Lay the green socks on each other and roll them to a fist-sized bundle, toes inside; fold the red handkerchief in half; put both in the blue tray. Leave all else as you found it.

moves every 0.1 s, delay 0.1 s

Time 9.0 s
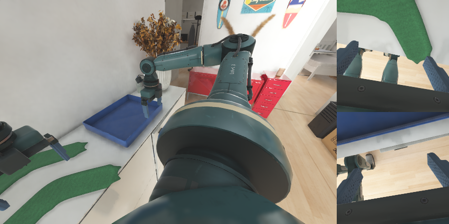C537 R484586369500600499541501591110e556516351 L423578283500600499541501591110e406535212 E435536

E552505
E586509
E616512
E637514
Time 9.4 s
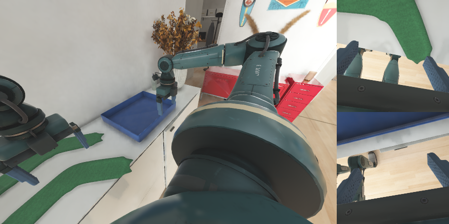C538 R518585370500600499562501579110e583516336 L438577302500600499562501579110e404535236 E449538

E645515
E640514
E624513
E597510
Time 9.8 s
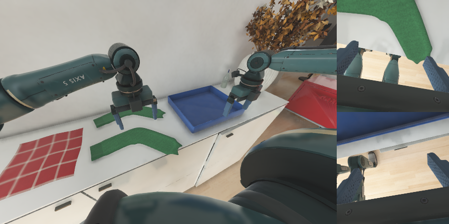C542 R595584338499600499596501529110e629514273 L490576328500600499596501529110e425534294 E484541

E561506
hold
hold
hold
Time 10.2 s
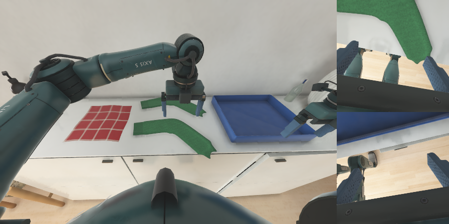C543 R620584311499600500600501503110e635514239 L516576329499600499600501503110e444533313 E499543

hold
hold
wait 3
R499501499500501501500
R497502498500502502500e502507498
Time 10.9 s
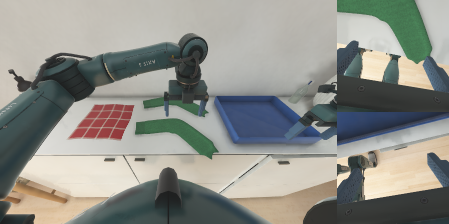C543 R621584310499600500600501501110e635514237 L517575329499600499600501502110e445533314 E500543

R496504498500503503500e504513497
R494505498500504504500e505516497
R491506498500505505500e506520497
R488507499499505505500e506522499
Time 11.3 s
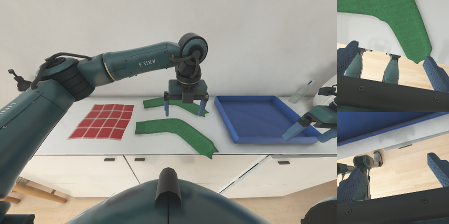C543 R618586309493600500600507495110e637521236 L517575329500600499600500502110e445533314 E500543

R485508500499504506500e505523502
R481508502499504506500e505527505
R477506504499503506500e505530508
R474505506498502506500e504529513
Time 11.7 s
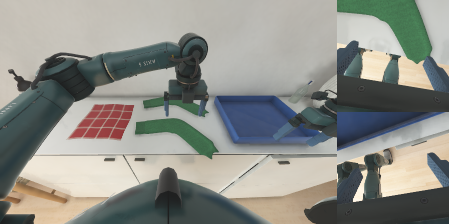C543 R610589310484599499598516489110e640532238 L517575329500600499600500502110e445533314 E500543

R471503508498501505500e502526518
R469500509498499504500e500525522
R468497511499498502500e498521526 Le500500499
R468495511499498500500e497517529
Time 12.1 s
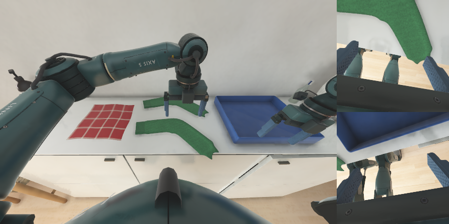C543 R597589313479598496597521489110e639543247 L517576329499600499600501502110e445533314 E500543

R469492511500497499500e495511531
R471490511500496497500e494506531
R473487510500496496500e492502532
R475486509501496495500e492498529
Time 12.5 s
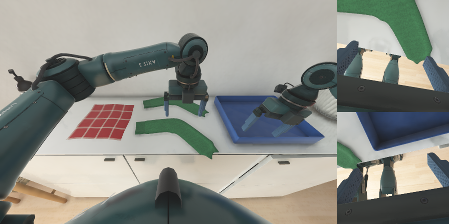C543 R584585318483598495598516495110e636546261 L517575329499600499600501502110e445533314 E500543

R479486508502496494500e492495526
R483486507502497493500e491493525
R485487505502498493500e492492521
R488489504502498494500e492491518
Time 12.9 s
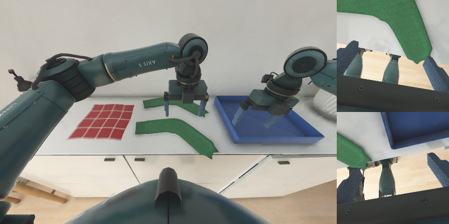C543 R576578320494600497600506500110e632543272 L517575329499600499600501502110e446533314 E500543

R491491504502498495500e494491514
R494493503502499496500e495494510
R496495501e496497505
R499497500501500499500e498497502
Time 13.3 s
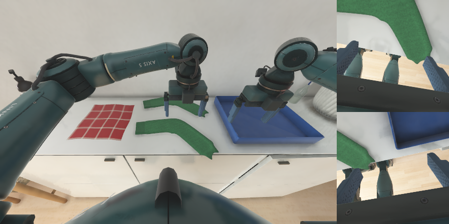C543 R573575322500600500600500501110e630541276 L517576329499600499600501502110e446533314 E500543

R500499500
hold
hold
R494504508499509501493 L492503508500493500493
R488508516498518502485 L484507517500486500485
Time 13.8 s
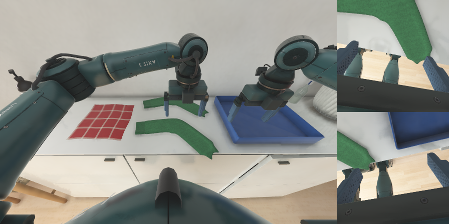C543 R573575322500600500600500500110e629540278 L517576329499600499600501503110e444534314 E500543

R484510521498524503500 L478510524500482500500
R483510522498527503489 L477511525500481500489
R483511523498528503500 L476511526500480500500
R482511523498528503491 L475510526500479500491
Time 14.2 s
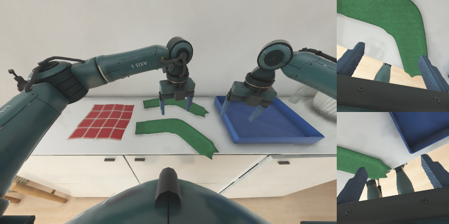C543 R566579331496600497593503463086e623542286 L508580339500600499596501530086e437536314 E500543

R482511523498528503500 L475510527500479500500
R482511523499528503491 L476511526500480500491
R482511523499527503500e486501515 L476511526500480500500
R482511523499527503491 L476510526501479500491
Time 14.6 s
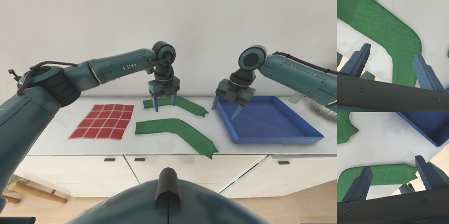C543 R558584341490599497570505428068e617544293 L497584350500600499582501557068e432538313 E500543

R483510523498528503500 L476510526501479500500
R483510523498528503492 L475510526500480500492
R482511523499528503500 L475511526500480500500
R482511523499528503491 L476511526501480500491
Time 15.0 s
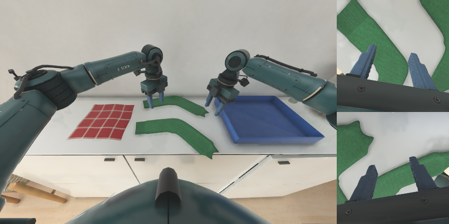C543 R550589351485599499534504406052e610546299 L486589361500600499560501580052e430540312 E500543

R483510523498528503500 L476511526501480500500
R483510523498527503493 L477510526500480500493
R484510521499525503500 L478509524500481500500
R487508518499521502500 L482508519501485500500
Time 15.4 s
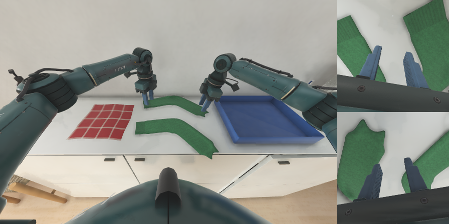C543 R542594360481598502493501400036e602549304 L475593372500600499533501594036e431542312 E500543

R492504510500512501500 L489505511501491500500
hold
hold
hold
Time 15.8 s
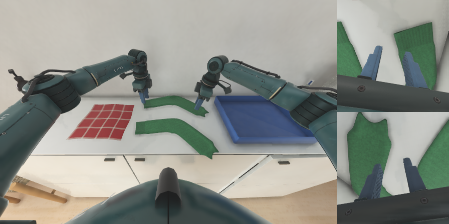C543 R539595364481598505478500402036e600549306 L471595376500600500522500598036e431542313 E500543

R502510505500500500500e499501500 L502510507
R504521510e496506501 L504521513
R505530511e495510501 L506530513
R504532509 L504533511
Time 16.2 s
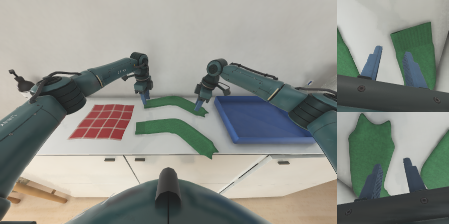C543 R540600366481598505478500402036e599551306 L472600379500600500522500598036e436544313 E500543

R502528505 L502530507
R501522501 L501522503
R500512500 L501511500
hold
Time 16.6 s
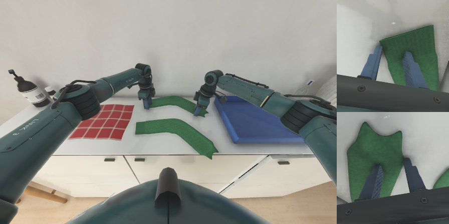C543 R541611369480598506478501402036e597556306 L473612382500600501522499598036e443550314 E500543

L500506500
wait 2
R501506499 L500505500
R501505499499500500490 L500504500499500500490
R500505499499500500490 L500504500499500500490
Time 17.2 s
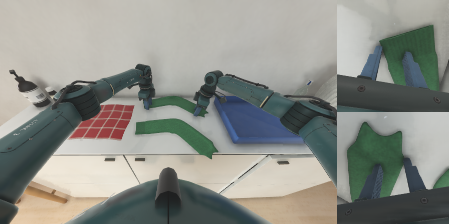C543 R541611369480598506478501402036e597556306 L473611382500600501522499598036e443550314 E500543

R500505500499500500490 L500504500499500500490
R500505500499500500490 L500504499499500500490
R500505499499500500490 L500504499499500500490
R500505499499500500492 L499504499499500500491
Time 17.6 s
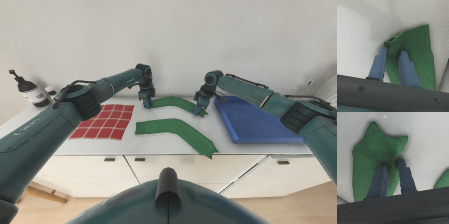C543 R541611369480598505478501402014e597556306 L473611383500600501522499597016e443550314 E500543

R501505499499500500493 L499504499499500500492
hold
L499504499499500500495
hold
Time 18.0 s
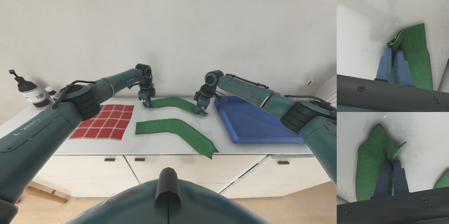C543 R541611369480598506478501402005e597556306 L473611383500600501522499597004e443550314 E500543

hold
hold
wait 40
R500495492 L499493493
R499485486 L498480486
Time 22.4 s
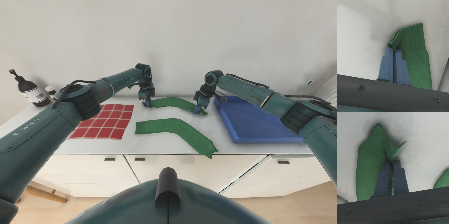C543 R541611369480598505478501402005e597556306 L473611382500600501522499597003e443550314 E500543

R499471484500500500495 L499466484
R500462483501501500500 L501457485
R503456486502502499500e512479496 L503453490501502500500
R504451489503502499500e511475496 L505448494503503499500
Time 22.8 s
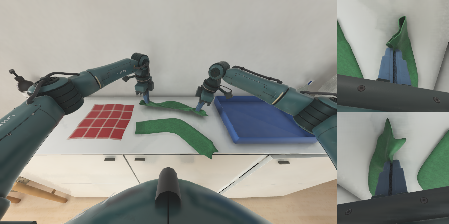C543 R541595361481598507476502403002e604549303 L473593375500600502523498597003e431541312 E500543

R504448491503503499500 L507447497504503498500
R506450491504503498500 L509449499505503499500
R510461487506505498500 L516460500506505498500
R514476483508506497500 L522475499508506497500
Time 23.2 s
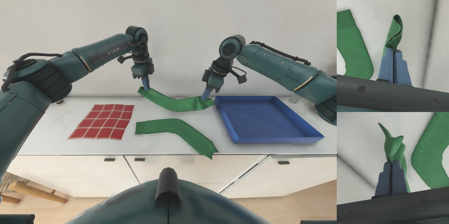C543 R544574356484598515472510405002e609540301 L478572375503600509528490595003e431531312 E500543

R515497484508506497500 L523497500508506497500
R513514488507505498500 L519514501507505498500
R508515494 L511515501504503499500
hold
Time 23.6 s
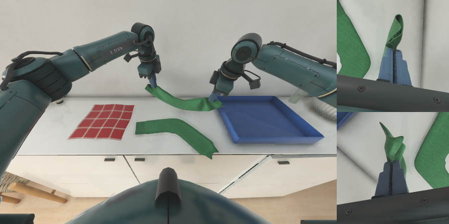C543 R550576351488596526466520408002e616541294 L486574375507598518535481592003e431533312 E500543

hold
L500501500
hold
hold
